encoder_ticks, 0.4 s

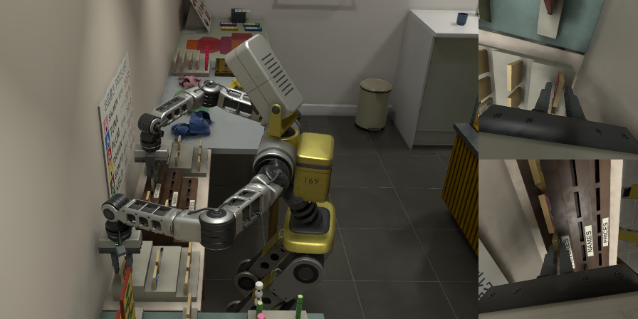R joints 103 8 -101 75 -75 85 -36, 478 11 123, 0 0 -100, -98 -20 0, 7. L joints 118 74 -122 93 -83 85 -62, 423 443 91, 0 0 -100, 98 20 0, 26. Torso joints 353. Base. Camera -84 1521 1115, 15 -85 -50, -98 -18 3
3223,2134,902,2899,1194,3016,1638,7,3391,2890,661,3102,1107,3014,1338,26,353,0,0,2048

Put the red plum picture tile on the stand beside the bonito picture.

3223,2134,902,2899,1194,3017,1637,26,3390,2890,661,3101,1107,3014,1338,0,353,0,0,2048
